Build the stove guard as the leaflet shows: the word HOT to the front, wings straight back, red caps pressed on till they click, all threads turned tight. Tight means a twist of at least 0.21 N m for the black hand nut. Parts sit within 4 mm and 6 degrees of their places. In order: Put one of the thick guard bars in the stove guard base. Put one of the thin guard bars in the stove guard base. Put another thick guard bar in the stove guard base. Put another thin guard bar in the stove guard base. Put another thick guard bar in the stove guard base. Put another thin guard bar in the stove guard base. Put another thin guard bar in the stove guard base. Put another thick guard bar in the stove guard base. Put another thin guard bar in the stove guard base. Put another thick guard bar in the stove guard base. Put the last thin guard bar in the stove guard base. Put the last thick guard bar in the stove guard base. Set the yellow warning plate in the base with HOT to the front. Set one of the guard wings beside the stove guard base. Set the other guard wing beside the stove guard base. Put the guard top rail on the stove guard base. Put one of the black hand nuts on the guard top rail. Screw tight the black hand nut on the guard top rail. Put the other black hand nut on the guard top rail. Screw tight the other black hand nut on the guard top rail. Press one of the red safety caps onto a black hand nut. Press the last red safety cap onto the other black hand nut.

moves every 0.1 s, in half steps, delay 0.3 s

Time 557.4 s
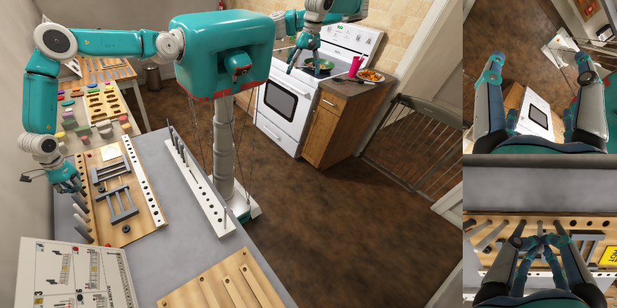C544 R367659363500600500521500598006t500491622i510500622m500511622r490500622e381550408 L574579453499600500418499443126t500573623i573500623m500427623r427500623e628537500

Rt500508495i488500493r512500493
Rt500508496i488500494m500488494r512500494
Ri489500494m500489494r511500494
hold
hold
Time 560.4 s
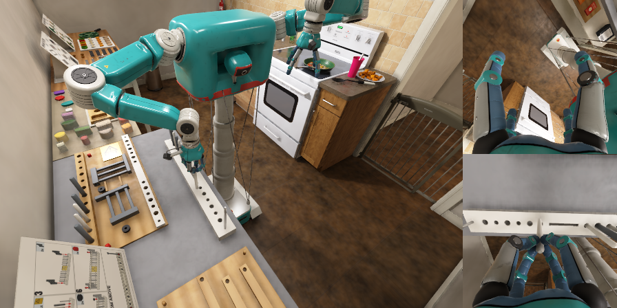C544 R474651384500600499521500598007t500490623i510500623m500511623r489500623e406572385 L575579453499600500418499443126t500573623i573500623m500427623r427500623e628537500

hold
hold
hold
hold
R496504502503500501500
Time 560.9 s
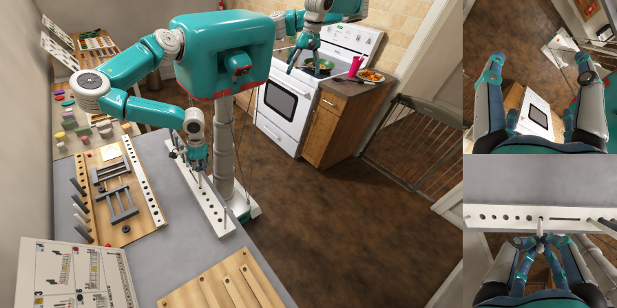C544 R477651386500600499521500598007t500490623i510500623m500511623r489500623e408574384 L574579453499600500418499443126t500573623i573500623m500427623r427500623e628537500

R496512500507500501500
R496520502
R499524503
R498528501
R498526501
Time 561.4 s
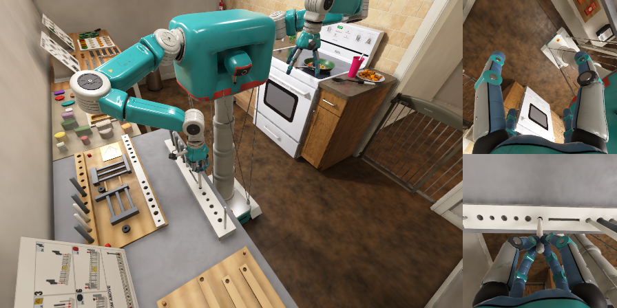C544 R477652386500600501521499598007t500490623i510500623m500511623r489500623e409574384 L574579453499600500418499443126t500573623i573500623m500427623r427500623e628537500

R499516503
hold
hold
hold
Rt500503499i495500498m500495498r505500498
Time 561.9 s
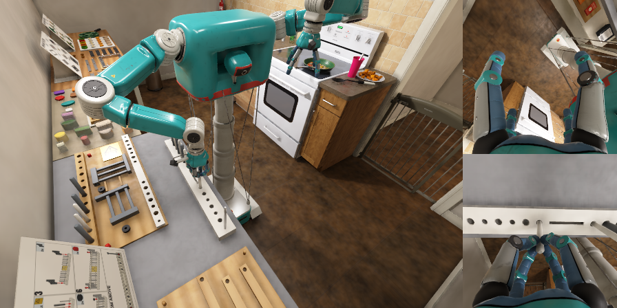C544 R476660386500600503521497598007t500490623i510500623m500511623r489500623e409578384 L574579453499600500418499443126t500573623i573500623m500427623r427500623e628537500

Rt500499500i499500500m500499500r501500500
Rt500499500i501500500m500501500r499500500
Rt500497500i503500500m500503500r497500500
Rt500497499i504500499m500504499r496500499
Rt500492500i508500500m500508500r492500500
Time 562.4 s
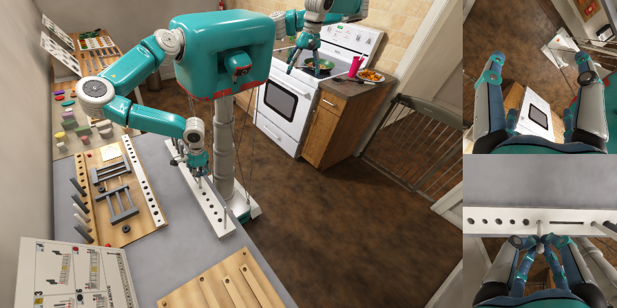C544 R476660386500600503521497598008t500490623i511500623m500511623r489500623e409578384 L574579453499600500418499443126t500573623i573500623m500427623r427500623e628537500

Rt500489500i511500500m500510500r490500500
hold
hold
hold
hold
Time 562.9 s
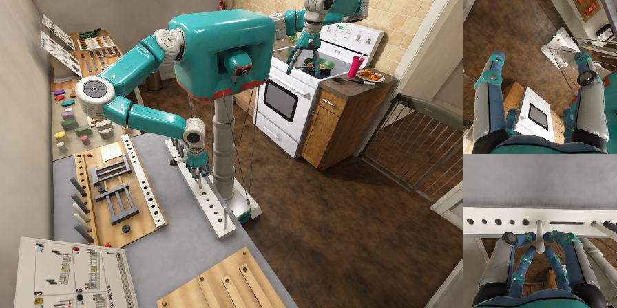C544 R476660386500600503521497598024t500481623i518500623m500519623r482500623e409579384 L574579453499600500418499443126t500573623i573500623m500427623r427500623e628537500

hold
R500486500
R500468500
R492448501r499500500
R478434500
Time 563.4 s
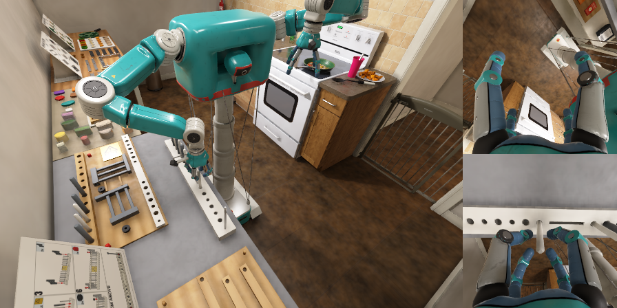C544 R476660386500600503521497598034t500476623i524500623m500523623r477500623e409579384 L574579453499600500418499443126t500573623i573500623m500427623r427500623e628537500

R446442496
R406470492
R379492490
R371498491
R372496490498500501500
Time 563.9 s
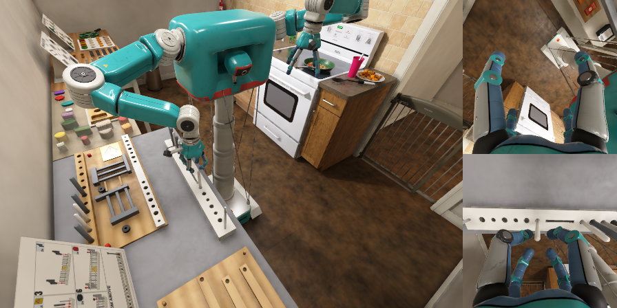C544 R473648385500600502521498598034t500476623i524500623m500523623r476500623e403569387 L575579453499600500418499443126t500573623i573500623m500427623r427500623e628537500

R375496491
R372496490
R372498489
R372498490
R372496490
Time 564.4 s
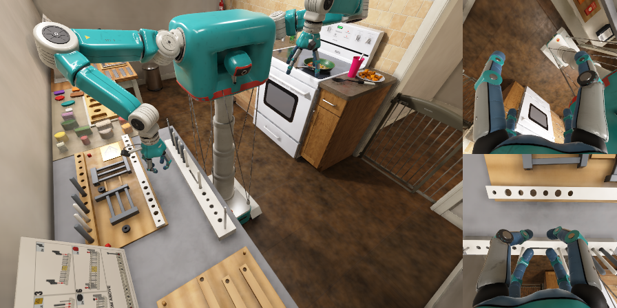C544 R437646382500600502521499598034t500476623i524500623m500523623r476500623e385548405 L574579453499600500418499443126t500573623i573500623m500427623r427500623e628537500

R374496490
R375496491e493482525
R374496490
R374496490
R379500490
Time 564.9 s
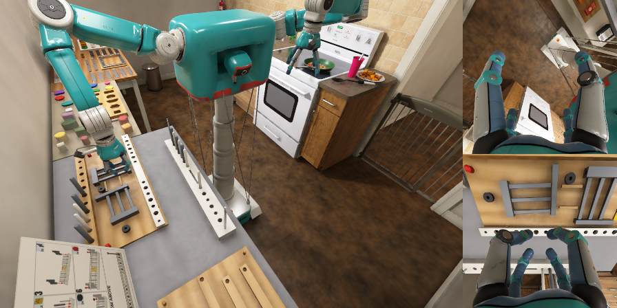C544 R402646379500600501522499598034t500476623i524500623m500523623r476500623e382534416 L574579453499600500418499443126t500573623i573500623m500427623r427500623e628537500

R388506486498500501500
R411514485
R446520486
R473518487
R491508495
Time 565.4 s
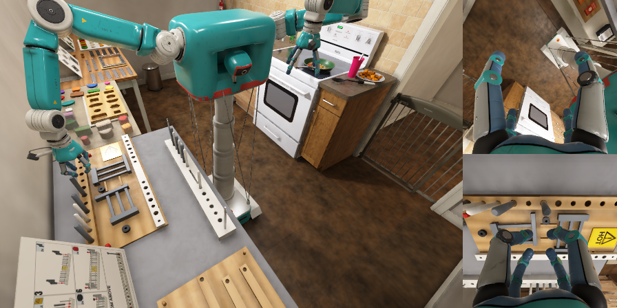C544 R368647375500600500522500597034t500476623i524500623m500523623r476500623e380536418 L574579453499600500418499443126t500573623i573500623m500427623r427500623e628537500

hold
hold
hold
hold
hold
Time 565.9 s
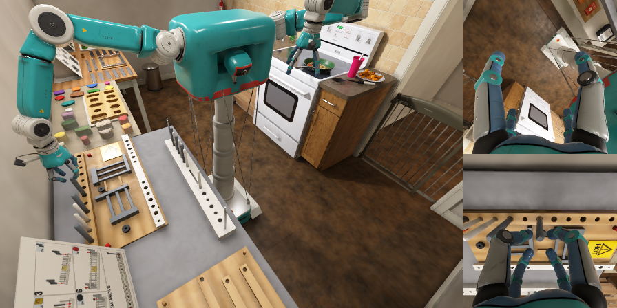C544 R361650372499600500522500598034t500476623i524500623m500523623r476500623e380541414 L574579453499600500418499443126t500573623i573500623m500427623r427500623e628537500

hold
R499514503499500498500t500508500i492500500m500492500r508500500
R499532503t500511500i489500500m500489500r511500500
R500538500t500510500i489500500m500489500r511500500
R500534500500498500500t500504499i494500498m500494498r506500498
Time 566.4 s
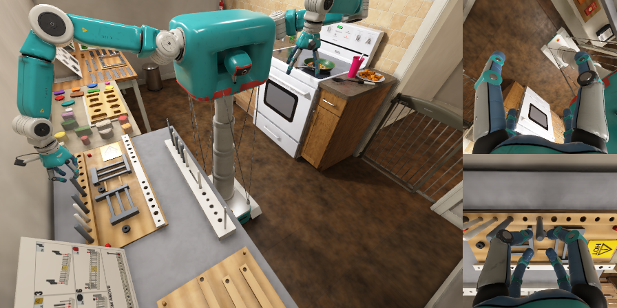C544 R361650372499600500522500598034t500476623i524500623m500523623r476500623e380541414 L574579453499600500418499443126t500573623i573500623m500427623r427500623e628537500

R501520502t500502500i497500500m500497500r503500500
Rt500504499i495500498m500495498r505500498
Rt500509495i488500494m500488494r512500494
Rt500514492i481500489m500481489r519500489
Rt500512493i483500490m500483490r516500490
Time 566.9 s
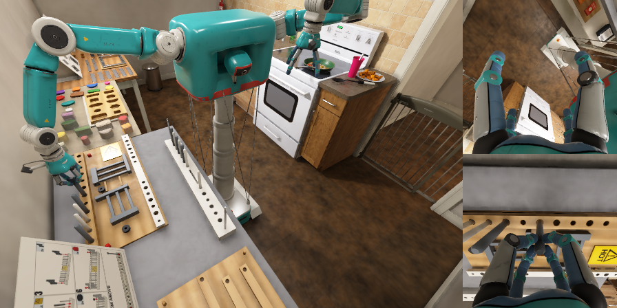C544 R361659372500600500521500598014t500486623i514500623m500513623r486500623e381547410 L574579453499600500418499443126t500573623i573500623m500427623r427500623e628537500

Rt500510494i485500491m500484491r515500491
Ri485500492r514500492
hold
hold
R500478500
